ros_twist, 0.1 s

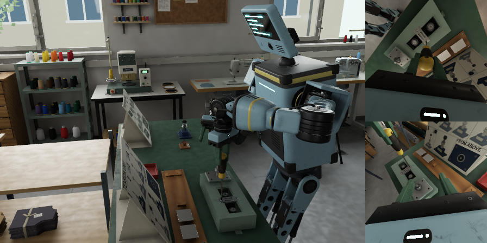R 391 61 1070, 42 73 -54, 87 -50 1, 64. L 399 292 1087, 0 -1 -100, 82 57 -1, 33. Base. Camera 711 1286 1619, -15 -93 -34, -99 17 -2

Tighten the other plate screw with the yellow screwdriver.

right_twist: {linear: {x: 0.000, y: 0.000, z: 0.000}, angular: {x: 0.00, y: 0.00, z: 0.00}}
right_gripper: {position: 0.064}
left_twist: {linear: {x: -0.004, y: 0.000, z: 0.000}, angular: {x: -0.02, y: -0.01, z: -2.20}}
left_gripper: {position: 0.020}
cmd_vel: {linear: {x: 0.000, y: 0.000}, angular: {z: 0.00}}
